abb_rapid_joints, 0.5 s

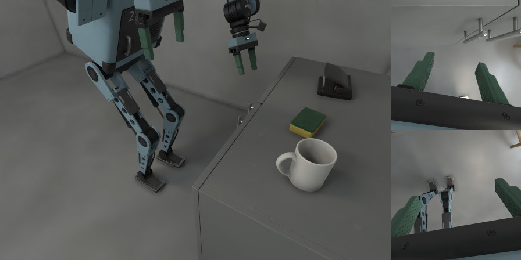R joints -3 133 38 120 122 -72 50, 417 -272 1041, 0 0 -100, 0 -100 0, 110. L joints 101 36 -92 115 51 -70 70, 502 82 835, 40 -21 -89, -29 -95 9, 62. Torso joints 403. Camera 804 -714 1275, -43 61 -66, 84 54 -4
T_ROB_R: MoveAbsJ [-3.3,133.0,37.5,120.1,121.8,-71.9,49.9], vmax, fine, tool0;
T_ROB_R: g_MoveTo 110.0;
T_ROB_L: MoveAbsJ [100.9,35.7,-91.9,115.5,50.5,-70.3,69.5], vmax, fine, tool0;
T_ROB_L: g_MoveTo 62.0;
Set_torso [402.5];

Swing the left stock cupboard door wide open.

T_ROB_L: MoveAbsJ [87.5,25.9,-98.8,106.7,13.5,-62.9,80.6], vmax, fine, tool0;
T_ROB_L: g_MoveTo 45.0;
